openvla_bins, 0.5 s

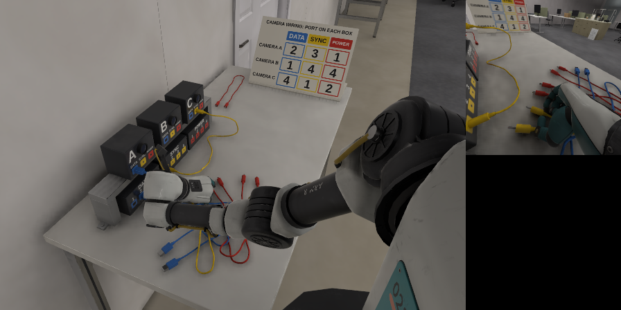R -110 113 1031, -16 38 91, 95 -20 25, 10, tips 18 29 106, 18 65 108, 6 43 74, -10 40 66, -21 38 60. Base. Camera 722, 1 -79 -62

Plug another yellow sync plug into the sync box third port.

125 125 133 128 128 128 25 128 128 128 128 128 128 128 128 128 128 128 128 128 129 128 128 128 128
